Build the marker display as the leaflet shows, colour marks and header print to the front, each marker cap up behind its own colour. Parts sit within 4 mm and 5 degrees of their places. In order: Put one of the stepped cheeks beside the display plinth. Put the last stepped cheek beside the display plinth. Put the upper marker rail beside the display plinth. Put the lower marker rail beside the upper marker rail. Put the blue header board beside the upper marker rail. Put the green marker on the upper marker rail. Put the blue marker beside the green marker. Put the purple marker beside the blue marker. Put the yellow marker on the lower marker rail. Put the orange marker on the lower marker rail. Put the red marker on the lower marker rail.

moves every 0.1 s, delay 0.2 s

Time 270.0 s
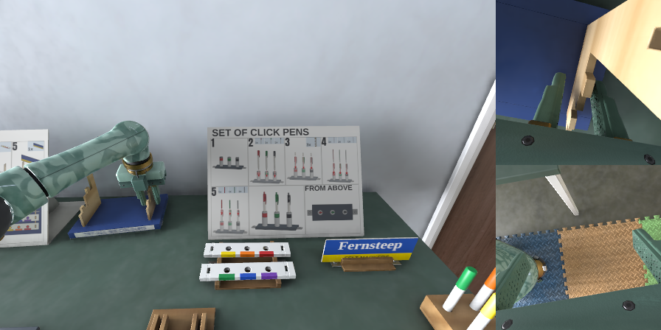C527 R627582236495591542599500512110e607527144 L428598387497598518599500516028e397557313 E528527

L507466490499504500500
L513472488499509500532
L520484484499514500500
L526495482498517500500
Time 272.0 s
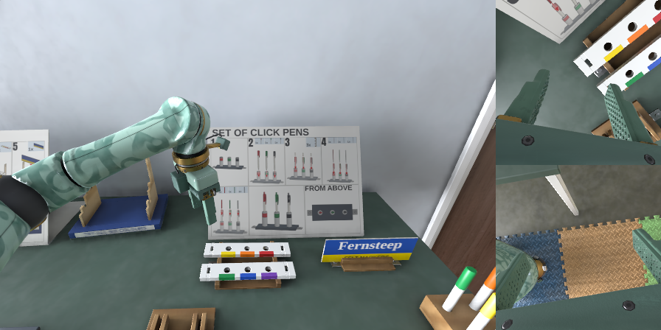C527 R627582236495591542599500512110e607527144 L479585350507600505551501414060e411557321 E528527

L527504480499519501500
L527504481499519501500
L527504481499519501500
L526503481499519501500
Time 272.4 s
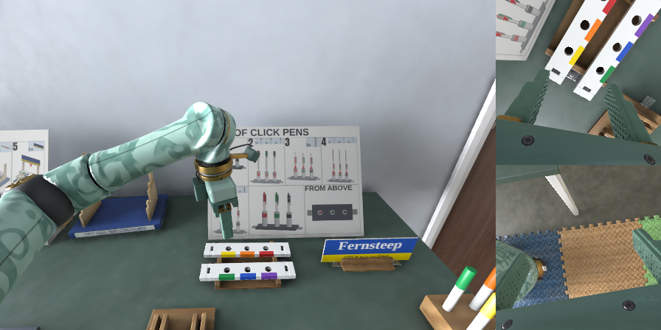C527 R627582236495591542599500512110e607527144 L489586343507600503529501404060e419558324 E528527

L522503484500516501500
L517502488500512501500
L510502493500507500500
hold
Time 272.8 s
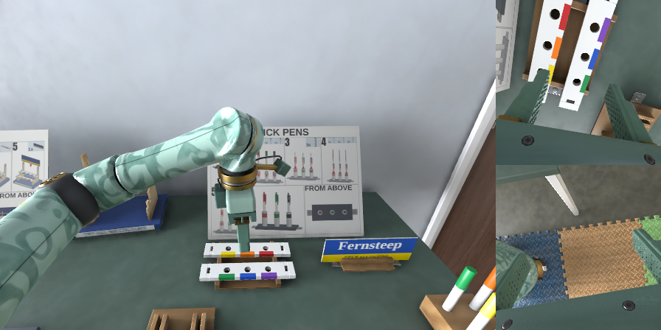C527 R627582236495591542599500512110e607527144 L499587336505600501506500400060e428559326 E528527

hold
hold
L503517499500500495488
L507533499500500489500
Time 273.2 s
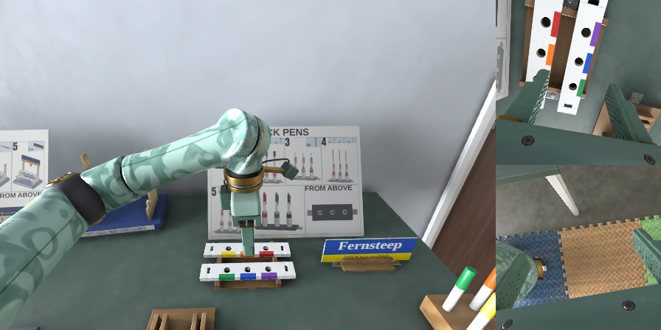C527 R627582236495591542599500512110e607527144 L500587336505600501503500400060e429559327 E528527

L508542499501500487500
L507542499501500488500e489542485
L504536499501500492500e493532486
L501529499e496520491
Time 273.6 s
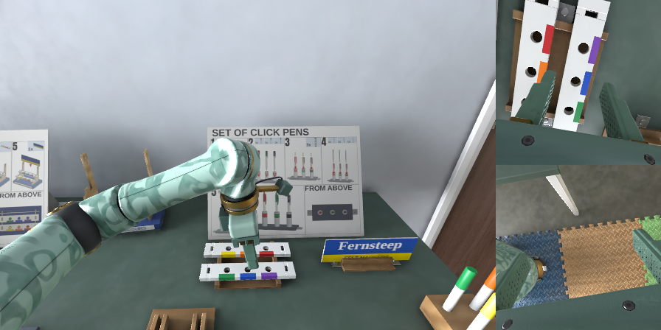C527 R627582236495591542599500512110e607527144 L503603335522597501503500400048e425576321 E528527

L500519500
L500512500
L500505500
hold
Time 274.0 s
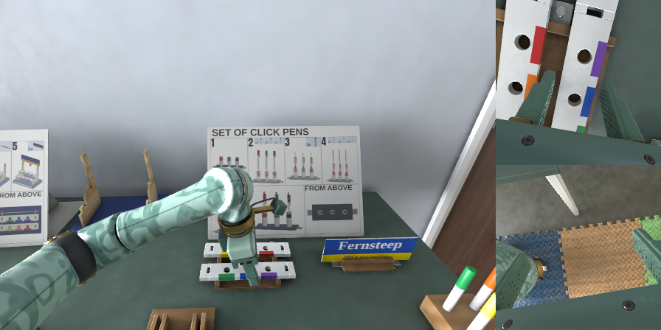C527 R627582236495591542599500512110e607527144 L503610335524597501503501400048e424583318 E528527

hold
L499501500500500500460
L499501500500500500460
L500501500500500500463
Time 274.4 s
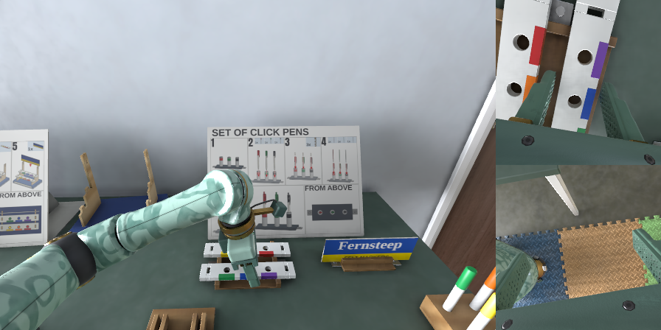C527 R627582236495591542599500512110e607527144 L503610335524597501503501400035e423584318 E528527

hold
hold
hold
L500488500
L498475501
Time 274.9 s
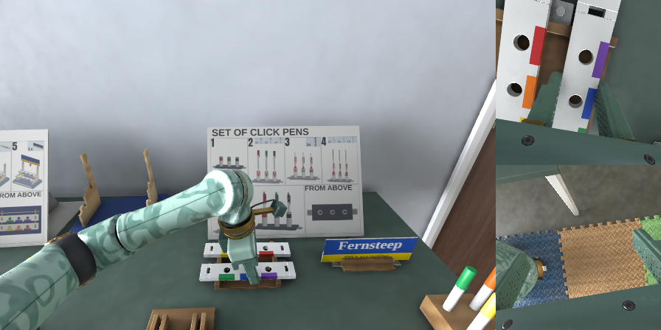C527 R627582236495591542599500512110e607527144 L503610335524597501503501400035e424584318 E528527

L489465505500499500500
L477464511
L466470516
L458479520499499499500e470480495
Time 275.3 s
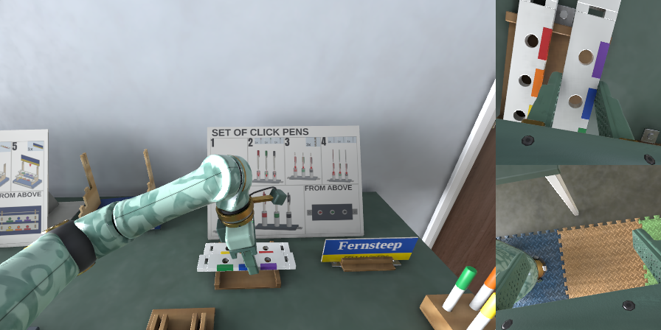C527 R627582236495591542599500512110e607527144 L500599337524597502504501400035e420574321 E528527

L454486523500498500500e468485490
L453490524500497500500e469485489
L452492524e471485488
L452494523500498500500
